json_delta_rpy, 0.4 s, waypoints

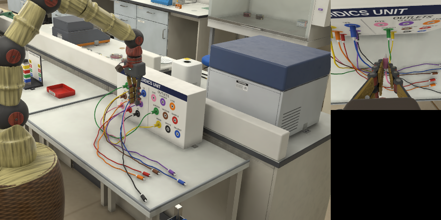R 577 -41 198, 5 -1 -100, 0 -100 1, 12. Base. Camera -499 -1369 889, 63 67 -39, 74 -67 4

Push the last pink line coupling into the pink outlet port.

{"arm": {"position": {"x": 60.4, "y": 8.8, "z": -5.8}, "rotation": {"roll": 0.2, "pitch": -0.3, "yaw": 0.0}, "grip": 0.00}, "base": {"forward": 0.0, "left": 0.2, "turn_left": 0.0}}
